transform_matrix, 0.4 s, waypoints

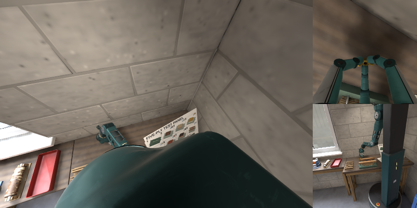R 493 86 35, 0 -1 -100, -47 -88 0, 12, tips 0 -12 151, 13 7 151, -13 8 151. Base. Camera 84 -47 900, 41 -37 -83, -66 -75 0
matrix: 0.883 -0.470 0.003 0.493 -0.470 -0.883 -0.007 0.086 0.006 0.005 -1.000 0.035; gripper: 0.012; thumb: 0.000 -0.012 0.151; index: 0.013 0.007 0.151; middle: -0.013 0.008 0.151
base: 0.000 0.000 0.000

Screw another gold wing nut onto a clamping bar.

matrix: 0.889 -0.457 0.003 0.452 -0.457 -0.889 0.003 0.069 0.002 -0.004 -1.000 0.105; gripper: 0.009; thumb: 0.000 0.007 0.139; index: -0.013 -0.008 0.132; middle: 0.015 -0.008 0.130
base: 0.000 0.000 -0.001
